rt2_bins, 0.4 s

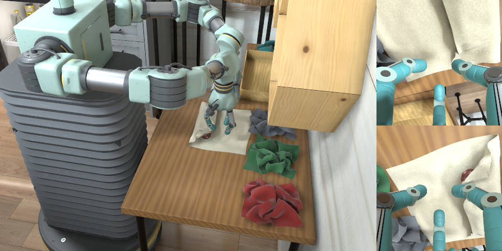R 530 0 63, 3 0 -100, -66 75 -2, 41, tips 0 -29 147, 25 14 147, -25 14 147. L 530 166 64, 3 0 -100, -98 -19 -3, 42, tips 0 29 147, 25 -14 146, -25 -14 147. Base. Camera 618 -999 846, -16 77 -62, 98 20 0

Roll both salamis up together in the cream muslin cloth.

0 143 124 131 120 107 170 174 128 128 128 129 129 128 128 128 128 143 130 132 122 106 169 173 128 129 128 128 128 128 128 128 128 128 128 128
